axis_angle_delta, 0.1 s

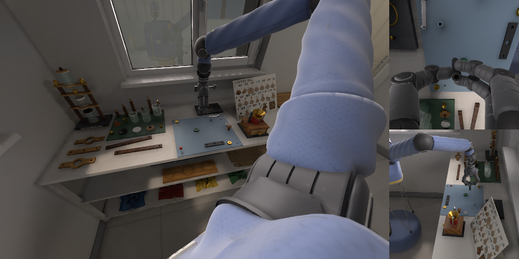R 651 -576 164, 1 1 -100, -86 51 0, 2, tips 0 -14 158, 15 10 160, -15 11 160. Base. Camera 119 -62 628, 57 -48 -66, -65 -76 0

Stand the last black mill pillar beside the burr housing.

position: -3.5 -3.7 1.8; rotation: -0.49 0.87 -0.07 0.6; gripper: 0.0; thumb: 0.0 0.4 -0.2; index: 0.0 -0.3 -0.2; middle: 0.0 -0.4 -0.2
base: 0.0 0.0 0.0
